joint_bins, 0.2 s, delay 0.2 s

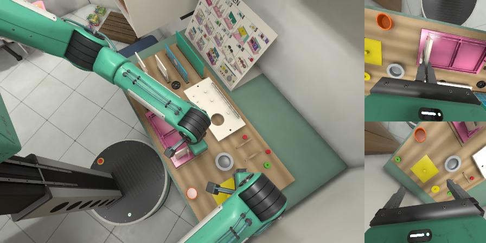R joints -5 28 4 106 29 -101 40, 426 -428 991, -1 0 -100, 59 81 0, 110. L joints 36 -13 -78 62 36 -85 68, 412 -207 925, -5 1 -100, 7 100 0, 5. Torso joints 940. Base. Camera 320 -348 1620, 16 32 -93, 81 -58 -6

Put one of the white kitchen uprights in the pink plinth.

128 128 128 128 128 128 128 255 128 129 123 129 126 131 132 0 128 128 128 128
